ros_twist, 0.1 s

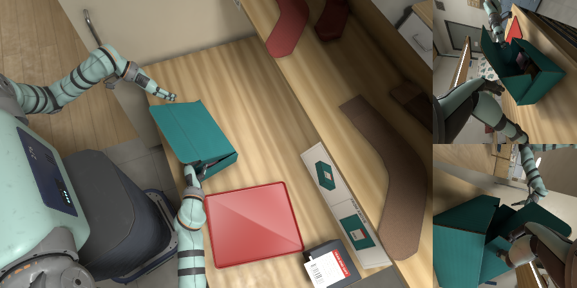R 410 -69 115, 84 25 -48, -11 95 31, 0, tips 13 35 102, 17 44 103, 6 45 103. L 417 218 165, 57 8 -82, -28 96 -10, 81, tips 13 10 103, 18 -89 104, 3 -89 105. Base. Camera 281 -315 912, 23 33 -92, 85 -53 2

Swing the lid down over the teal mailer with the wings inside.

right_twist: {linear: {x: 0.000, y: 0.000, z: 0.000}, angular: {x: 0.00, y: 0.00, z: 0.00}}
right_gripper: {position: 0.000}
right_thumb: {thumb_x: 0.016, thumb_y: -0.002, thumb_z: 0.011}
right_index: {index_x: 0.000, index_y: 0.000, index_z: 0.000}
right_middle: {middle_x: -0.002, middle_y: -0.011, middle_z: 0.003}
left_twist: {linear: {x: 0.105, y: -0.027, z: 0.040}, angular: {x: 0.20, y: 0.51, z: 0.37}}
left_gripper: {position: 0.081}
left_thumb: {thumb_x: 0.000, thumb_y: 0.000, thumb_z: 0.000}
left_index: {index_x: 0.000, index_y: 0.000, index_z: 0.000}
left_middle: {middle_x: 0.000, middle_y: 0.000, middle_z: 0.000}
cmd_vel: {linear: {x: 0.000, y: 0.000}, angular: {z: 0.00}}
